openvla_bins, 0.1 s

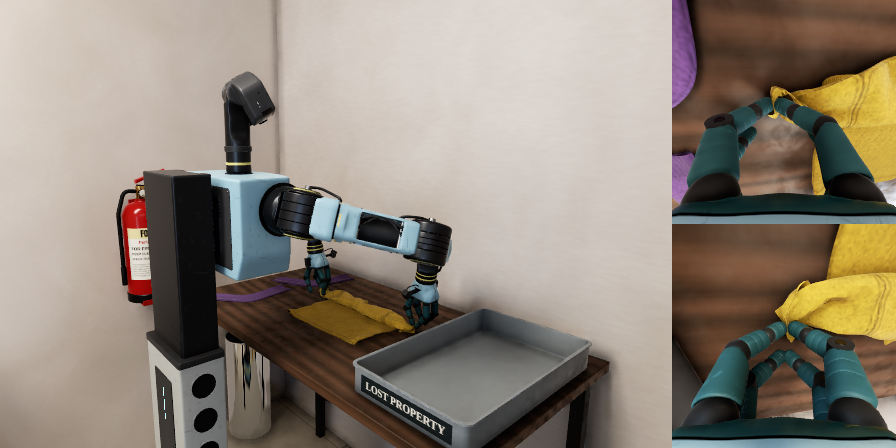R 248 288 1354, -6 94 33, -64 -29 71, 0, tips 18 -4 131, 19 11 132, -19 6 132, -19 -5 132. L -54 234 1651, 13 99 10, 63 -1 -78, 0, tips 19 -3 129, 19 -18 131, -19 -40 131, -19 37 131. Base. Camera 562, 0 -98 -18

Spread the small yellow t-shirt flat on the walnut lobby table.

130 128 129 128 128 128 0 128 128 128 128 128 128 128 128 128 128 128 128 130 128 130 128 128 128 1 128 128 128 128 128 128 128 128 128 128 128 128 128 128 128
